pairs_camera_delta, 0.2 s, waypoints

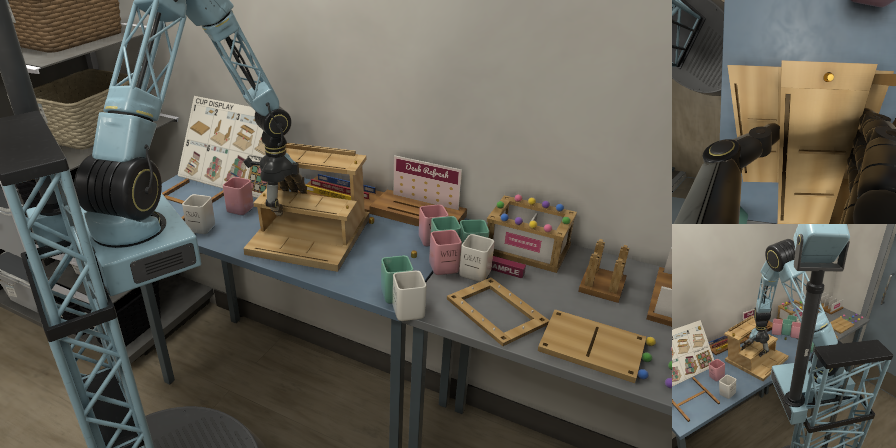R -163 -50 1816, 4 85 52, 35 -50 79, 92, tips 0 -15 174, 30 100 173, 0 101 173, -30 101 172. Base. Camera 1020, -3 -85 -52

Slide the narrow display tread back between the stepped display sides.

position x=-10 y=-4 z=+8 rotation rx=+0.0 ry=+1.7 rz=+1.0 grip=-15 thumb thumb_x=+0 thumb_y=+21 thumb_z=-10 index index_x=+0 index_y=-10 index_z=+5 middle middle_x=+0 middle_y=-7 middle_z=+3 ring ring_x=+0 ring_y=-7 ring_z=+3 | base forward=+0 left=+0 turn_left=+0.0
